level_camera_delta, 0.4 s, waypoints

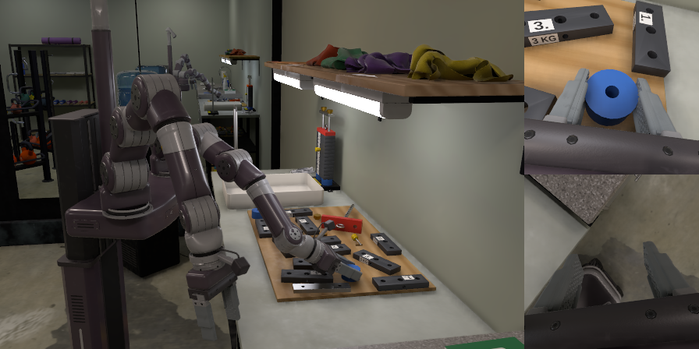R -79 520 799, 17 98 -10, -51 1 -86, 70. L 267 621 1224, 86 50 13, 15 0 -99, 51. Base. Camera 662, 0 26 97, 100 0 0

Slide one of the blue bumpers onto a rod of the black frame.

R500500500 L501461500500500500490 B500500500
